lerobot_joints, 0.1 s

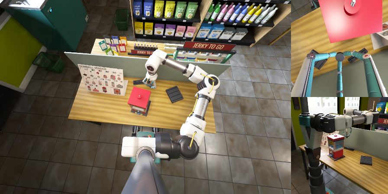R joints 95 30 -86 96 -87 95 -146, 495 -34 281, 1 0 -100, 84 54 0, 27, tips 0 -18 199, 18 11 199, -17 11 199. Torso joints 366. Base. Camera 59 -5 1125, 36 1 -93, 3 -100 0
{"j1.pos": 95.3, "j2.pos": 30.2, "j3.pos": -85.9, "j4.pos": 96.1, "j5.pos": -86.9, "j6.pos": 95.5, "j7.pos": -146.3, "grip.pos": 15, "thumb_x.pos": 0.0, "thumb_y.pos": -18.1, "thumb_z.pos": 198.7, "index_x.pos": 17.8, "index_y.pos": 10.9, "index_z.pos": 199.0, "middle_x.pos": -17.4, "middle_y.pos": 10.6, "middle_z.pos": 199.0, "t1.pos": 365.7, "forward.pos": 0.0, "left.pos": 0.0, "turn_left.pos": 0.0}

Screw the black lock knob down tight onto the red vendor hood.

{"j1.pos": 98.8, "j2.pos": 27.3, "j3.pos": -83.2, "j4.pos": 97.6, "j5.pos": -82.5, "j6.pos": 99.2, "j7.pos": -144.5, "grip.pos": 7, "thumb_x.pos": 0.0, "thumb_y.pos": -5.2, "thumb_z.pos": 194.5, "index_x.pos": 1.3, "index_y.pos": 1.0, "index_z.pos": 192.8, "middle_x.pos": -0.8, "middle_y.pos": 0.6, "middle_z.pos": 192.7, "t1.pos": 365.7, "forward.pos": 0.0, "left.pos": 0.1, "turn_left.pos": 0.0}
